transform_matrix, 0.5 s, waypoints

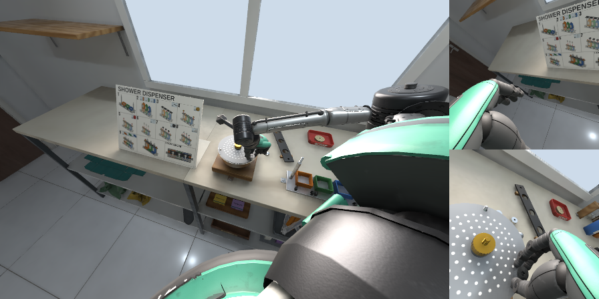R 358 -349 109, 0 0 -100, 23 -97 0, 16, tips 17 30 125, 25 59 126, 6 64 125, -10 42 56, -22 42 51. L 381 197 391, 0 0 -100, -100 0 0, 96, tips 15 12 123, 21 -106 124, 4 -106 125, -13 -107 122, -28 -104 102. Base. Head -32 45. Camera 83 -43 555, 58 -37 -72, -53 -85 2
right matrix: 0.974 0.227 0.002 0.358 0.227 -0.974 0.000 -0.349 0.002 0.000 -1.000 0.109; gripper: 0.016; thumb: 0.017 0.030 0.125; index: 0.025 0.059 0.126; middle: 0.006 0.064 0.125; ring: -0.010 0.042 0.056; little: -0.022 0.042 0.051
left matrix: 0.000 -1.000 0.000 0.381 -1.000 0.000 -0.001 0.197 0.001 0.000 -1.000 0.391; gripper: 0.096; thumb: 0.015 0.012 0.123; index: 0.021 -0.106 0.124; middle: 0.004 -0.106 0.125; ring: -0.013 -0.107 0.122; little: -0.028 -0.104 0.102
base: 0.000 0.000 0.000
head: -0.557 0.785

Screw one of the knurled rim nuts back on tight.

right matrix: 0.237 0.972 0.001 0.355 0.972 -0.237 0.006 -0.347 0.006 0.000 -1.000 0.109; gripper: 0.033; thumb: 0.015 0.022 0.125; index: 0.024 0.070 0.126; middle: 0.006 0.070 0.125; ring: -0.010 0.040 0.064; little: -0.021 0.040 0.058
left matrix: 0.000 -1.000 0.000 0.380 -1.000 0.000 0.000 0.196 0.000 0.000 -1.000 0.391
